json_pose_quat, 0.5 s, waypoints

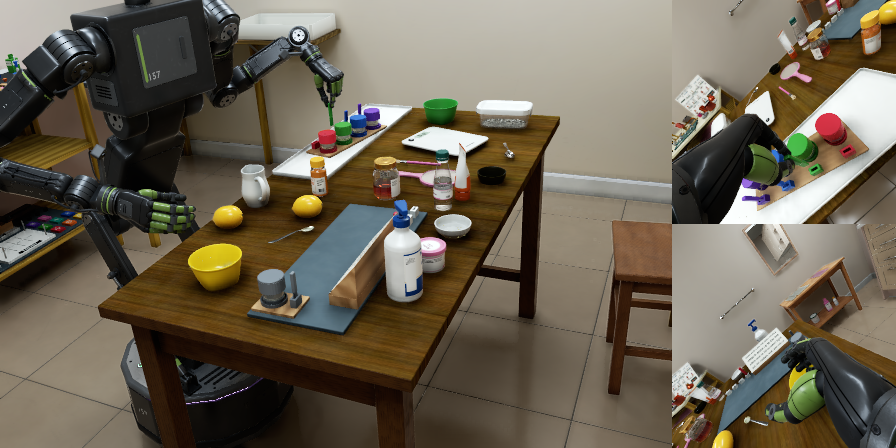R 379 -221 913, 41 88 -26, 91 -42 0, 66, tips 15 6 124, 21 87 125, 4 87 125, -12 87 122, -27 88 110. L 117 548 882, 5 0 -100, -100 -4 -5, 0, tips 15 -36 124, 16 -53 126, 7 -45 63, -10 -42 56, -22 -42 51. Base. Camera 1545 -991 1514, -61 65 -45, 75 65 -9
{"right": {"position": [0.379, -0.221, 0.913], "rotation": [0.329, -0.669, -0.425, -0.513], "gripper": 0.066, "thumb": [0.015, 0.006, 0.124], "index": [0.021, 0.087, 0.125], "middle": [0.004, 0.087, 0.125], "ring": [-0.012, 0.087, 0.122], "little": [-0.027, 0.088, 0.110]}, "left": {"position": [0.117, 0.548, 0.882], "rotation": [0.017, -0.722, 0.692, -0.018], "gripper": 0.000, "thumb": [0.015, -0.036, 0.124], "index": [0.016, -0.053, 0.126], "middle": [0.007, -0.045, 0.063], "ring": [-0.010, -0.042, 0.056], "little": [-0.022, -0.042, 0.051]}, "base": [0.000, 0.000, 0.000]}

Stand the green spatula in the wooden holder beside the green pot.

{"right": {"position": [0.380, -0.221, 0.913], "thumb": [0.015, 0.007, 0.124], "middle": [0.004, 0.088, 0.125], "ring": [-0.012, 0.088, 0.122], "little": [-0.027, 0.089, 0.110]}, "left": {"position": [0.116, 0.548, 0.873], "rotation": [0.016, -0.722, 0.691, -0.016], "thumb": [0.016, -0.049, 0.119], "index": [0.019, -0.039, 0.120], "middle": [0.007, -0.045, 0.062], "little": [-0.021, -0.041, 0.052]}}
